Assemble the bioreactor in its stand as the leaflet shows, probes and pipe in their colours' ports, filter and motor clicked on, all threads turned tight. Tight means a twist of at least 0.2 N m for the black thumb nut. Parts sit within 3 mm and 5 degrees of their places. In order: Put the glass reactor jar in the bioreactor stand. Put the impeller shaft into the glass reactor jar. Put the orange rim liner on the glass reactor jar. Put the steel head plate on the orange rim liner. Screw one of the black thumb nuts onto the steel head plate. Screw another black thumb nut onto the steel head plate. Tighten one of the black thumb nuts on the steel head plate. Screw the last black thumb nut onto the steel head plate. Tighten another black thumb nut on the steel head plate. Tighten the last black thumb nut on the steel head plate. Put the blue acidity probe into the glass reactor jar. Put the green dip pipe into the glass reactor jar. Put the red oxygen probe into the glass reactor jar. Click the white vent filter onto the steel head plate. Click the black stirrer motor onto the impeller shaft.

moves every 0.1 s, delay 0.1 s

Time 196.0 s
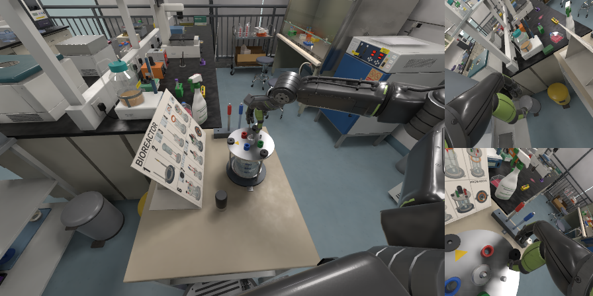C546 R532599378500600500467500594046t517513625i524574625m506575625r490541566l479539559e603542309 L382539301500600500526500403032t515477624i521429625m504430625r488429621l473428609e369547232 E485546

R487499503t499509499e488494508
R487499508t499510499e488495508
R491498513t500512499
R498498516t499513499
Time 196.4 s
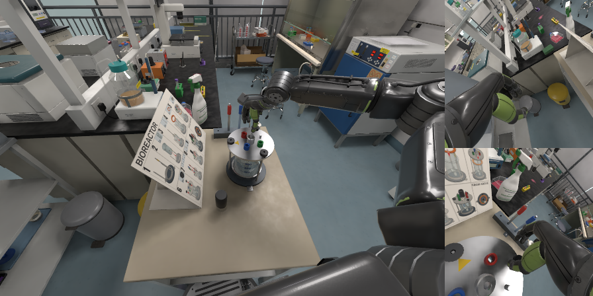C546 R528599381500600500467500594041t518518624i524574625m506575625r490541566l479539559e598540313 L382539301500600500526500403032t515477624i521429625m504430625r488429621l473428609e369547232 E485546

R506499515t497508499
R512499509
R515498503t499496501
R516498496t500494501
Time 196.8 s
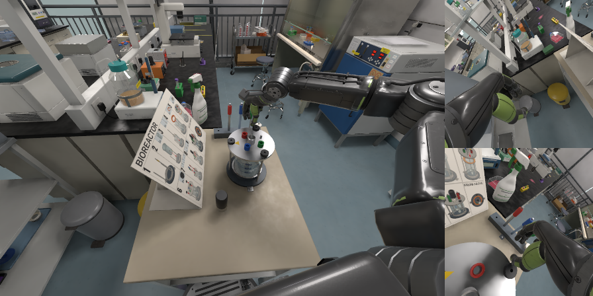C546 R531599385500600500467500594034t515525624i524574625m506575625r490541566l479539559e598541312 L383539301500600500526500403032t515477624i521429625m504430625r488429621l473428609e369547231 E485546

R513499491t500494501
R508500486t500492501
R503501483t500489501
R495501482t502487501
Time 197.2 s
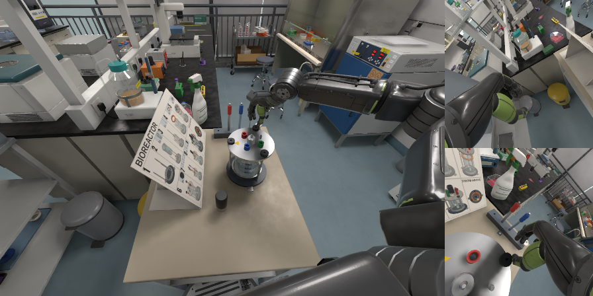C546 R535599381500600501467499594032t511527623i524574625m506575625r490541566l479539559e603542308 L383539301500600500526500403032t515477624i521429625m504430625r488429621l473428609e369547231 E485546

R491500484t505486502
R491500490t507489501
Rt508496501
Rt504500500
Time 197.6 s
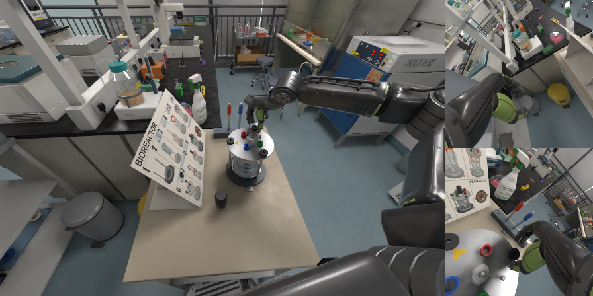C546 R533599378500600500466500594048t516512625i524574625m506575625r490541566l479539559e603542309 L382539301500600500526500403032t515477624i521429625m504430625r488429621l473428609e369547232 E485546

Rt501504500
Rt498507500
Rt498508499
R502499499t497508499
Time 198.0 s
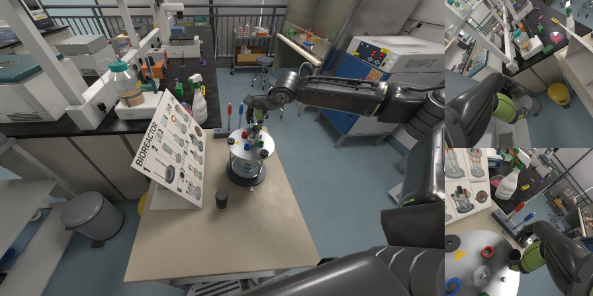C546 R532599378500600500466500594046t517514625i524574625m506575625r490541566l479539559e603542309 L382539301500600500526500403032t515477624i521429625m504430625r488429621l473428609e369547232 E485546

R502499500t497509499
Rt497509499
Rt497509499
Rt496510499
Rt496511499
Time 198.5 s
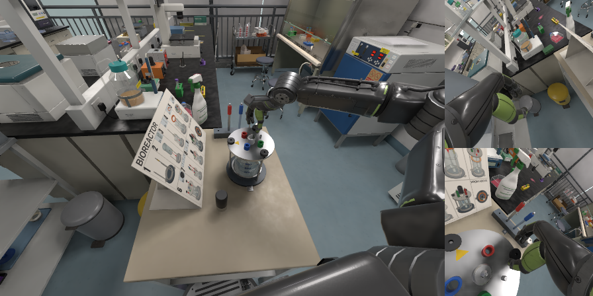C546 R533599378500600500467500594044t517515625i524574625m506575625r490541566l479539559e603542309 L382539301500600500526500403032t515477624i521429625m504430625r488429621l473428609e369547232 E485546

R497498502
R491498503t496512498e491495506
R488499507
R488498512t500515498
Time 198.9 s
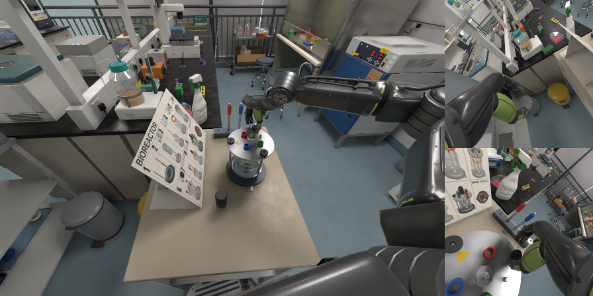C546 R530599378500600500467501594046t511513625i524574625m506575625r490541566l479539559e600540312 L382539302500600500526500403032t515477624i521429625m504430625r488429621l473428609e369547233 E485546

R493498516t502519498
R500498519t502523498
R509498518t498524497
R516500511t495515497
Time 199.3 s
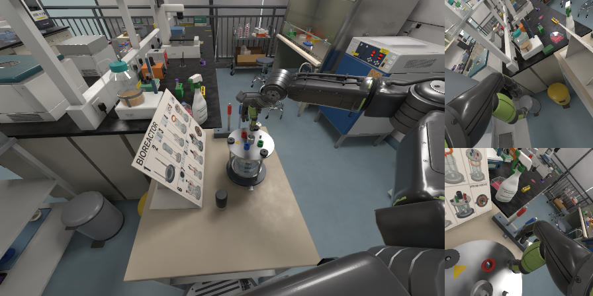C546 R529599384500600500467500594034t516526624i524574625m506575625r490541566l479539559e598541314 L382539302500600500526500403032t515477624i521429625m504430625r488429621l473428609e370547233 E485546

R517499501t500495501
R516498492t501488502
R511497487t501487502
R505498485
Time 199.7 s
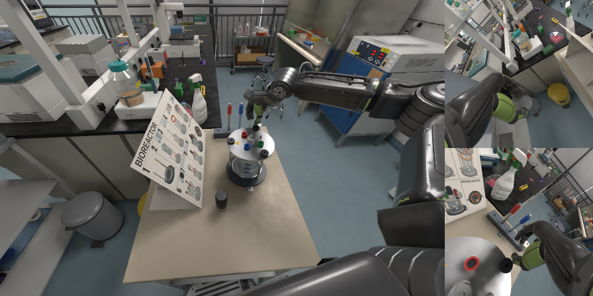C546 R535599384500600500467500594033t514526623i524574625m506575625r490541566l479539559e602542310 L383539301500600500526500403032t515477624i521429625m504430625r488429621l473428609e369547231 E485546

R497500485t501493501
R491501484t503489502
R491501487t506487502
R493501490t510485503
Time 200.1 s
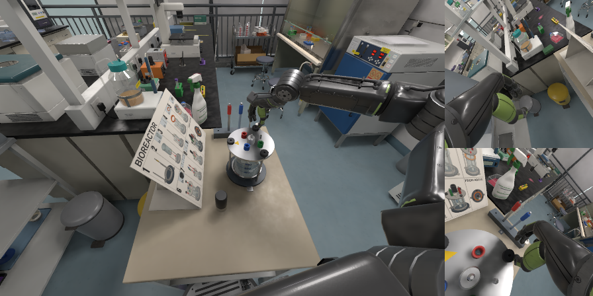C547 R534599379500600501467499594033t506527623i524574625m506575625r490541566l479539559e603542308 L382539301500600500526500403032t515477624i521429625m504430625r488429621l473428609e369547231 E485546

Rt513489502
Rt510497500
Rt504501500
Rt497505499
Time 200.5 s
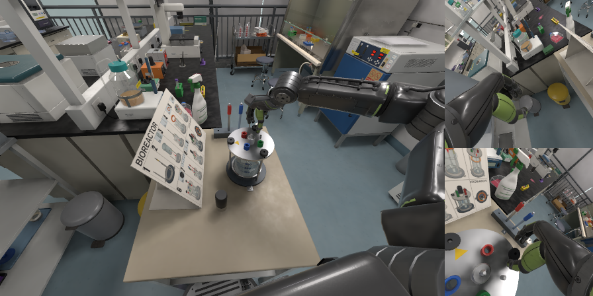C546 R533599378500600500466500594047t520513625i524574625m506575625r490541566l479539559e603542309 L382539301500600500526500403032t515477624i521429625m504430625r488429621l473428609e369547232 E485546

Rt495506500
R501499501t495507499
R501499501t496508499
Rt496509499
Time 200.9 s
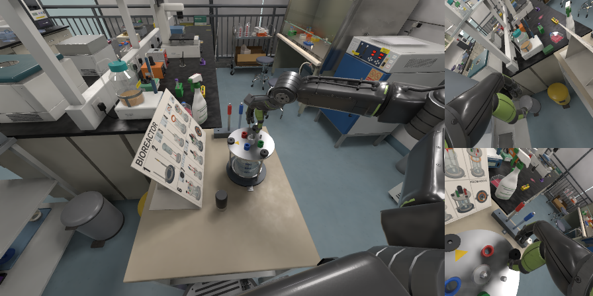C546 R533599378500600500466500594046t517513625i524574625m506575625r490541566l479539559e603542309 L382539301500600500526500403032t515477624i521429625m504430625r488429621l473428609e369547232 E485546

Rt496510499
Rt496511499
R502499501t498506499i500499500
R503499497t499514498i500494499m500495499r500500499l500500499e502497498
R503497495t501527494i499488497m500489497r500500497l500500497
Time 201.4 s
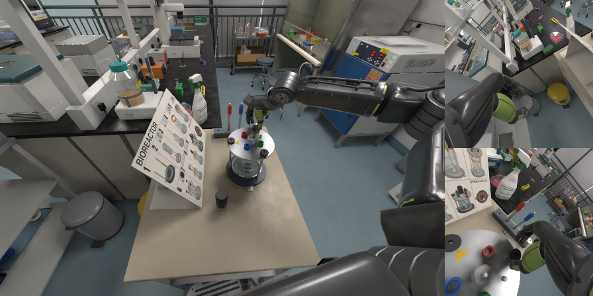C546 R533599378500600500467500594044t516515625i524574625m506574625r490541566l479539559e603541309 L382539301500600500526500403032t515477624i521429625m504430625r488429621l473428609e369547232 E485546

R502492496t502535490i498484496m500485495
R501487499t498500500i500505501m500503502r500499500l501500500
R500483502r500500502l500500502
R500484502i502511502r500500502
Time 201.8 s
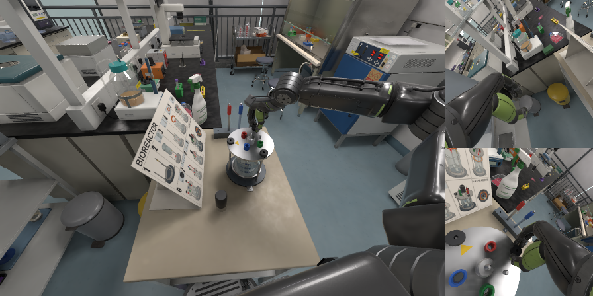C546 R533597376500600500467500594027t516524624i523566624m506567624r490540564l479539558e604540308 L382539301500600500526500403032t515477624i521429625m504430625r488429621l473428609e369547232 E485546

R503493495r500500502l500500502
R505496490i500501500l500500501
R505498492
hold
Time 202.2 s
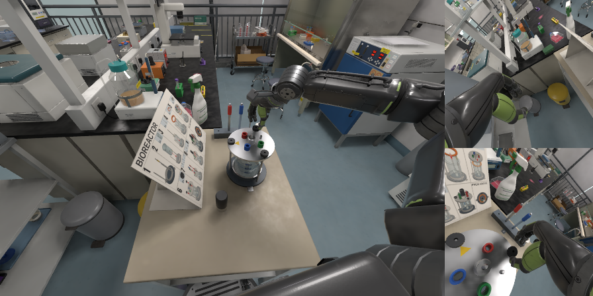C546 R534594374500600500467500594037t515520624i524573625m506572626r490540566l479539560e606540306 L383539301500600500526500403032t515477624i521429625m504430625r488429621l473428609e369547231 E485546

R500499499500499500500t500501500
hold
hold
hold
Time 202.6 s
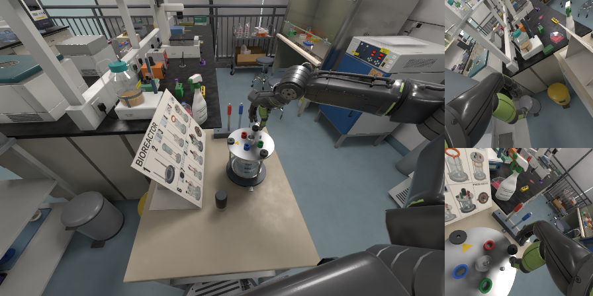C546 R534594374500600500466500594037t515521624i523573625m506572626r490540566l479539560e606540306 L382539301500600500526500403032t515477624i521429625m504430625r488429621l473428609e369547232 E485546

R501499499
hold
hold
hold
R501499498
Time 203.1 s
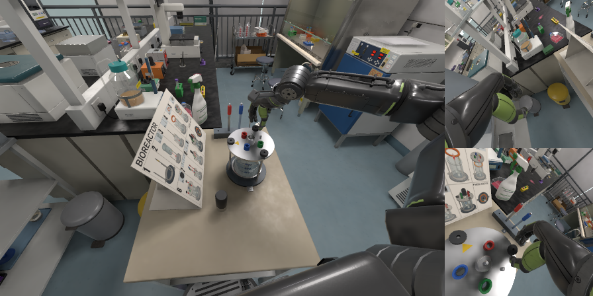C546 R534594374500600500466500594037t515521624i523573625m506572626r490540566l479539560e606540306 L382539301500600500526500403032t515477624i521429625m504430625r488429621l473428609e369547232 E485546

R500498498
hold
hold
hold
R500503499
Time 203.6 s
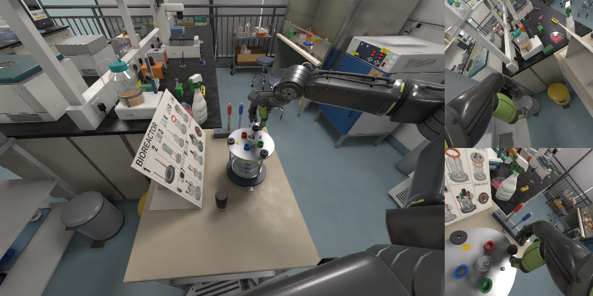C546 R534594374500600500466500594037t515521624i523573625m506572626r490540566l479539560e606540306 L382539301500600500526500403032t515477624i521429625m504430625r488429621l473428609e369547232 E485546

R500506498
R500508498
R500509499
R500508499
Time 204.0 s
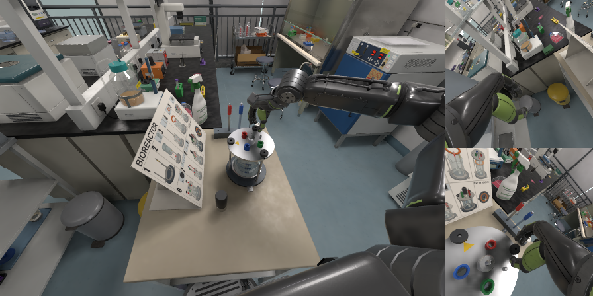C546 R534598374500600500466500594037t515521624i523573625m506572626r490540566l479539560e606541306 L382539301500600500526500403032t515477624i521429625m504430625r488429621l473428609e369547232 E485546

R501506499
R501503499
hold
hold
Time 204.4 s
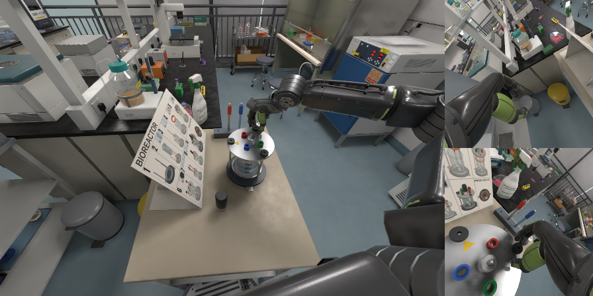C546 R534600374500600500466500594037t515521624i523573625m506572626r490540566l479539560e606542307 L382539301500600500526500403032t515477624i521429625m504430625r488429621l473428609e369547232 E485546

hold
Rt500511500i500489500m500488500
hold
Rt500511500i500488500m500488499
Rt500501500i500499500m500497498
Rt502514495i499494497m500491495r500500498l500500498
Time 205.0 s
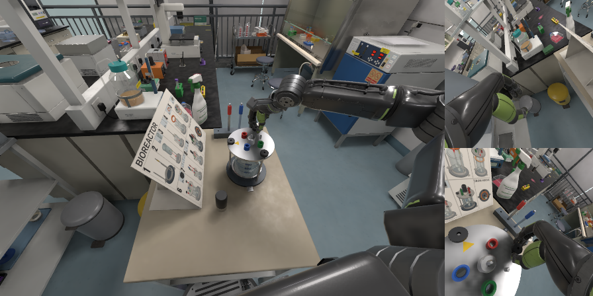C546 R534599374500600500466500594020t515529625i524564626m506565627r490540566l479539560e606542306 L382539301500600500526500403032t515477624i521429625m504430625r488429621l473428609e369547231 E485546

Rt503528488i498488495m500485492r500500497
Rt504533484i497483493m499481490r500500497l501500497
Rt504531485m499481491r500500497
Rt502526490i498485495m500483493r500500497l501501497
